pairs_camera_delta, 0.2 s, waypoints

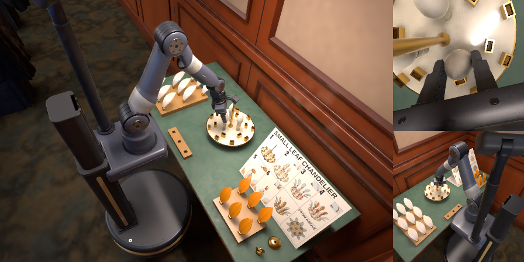R 148 -70 1306, 28 64 72, -15 77 -62, 34. Base. Camera 1096, 1 -63 -78

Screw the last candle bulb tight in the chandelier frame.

position x=+0 y=-1 z=+1 rotation rx=+0.4 ry=+4.7 rz=+5.8 grip=-13 | base forward=+0 left=+0 turn_left=+0.0
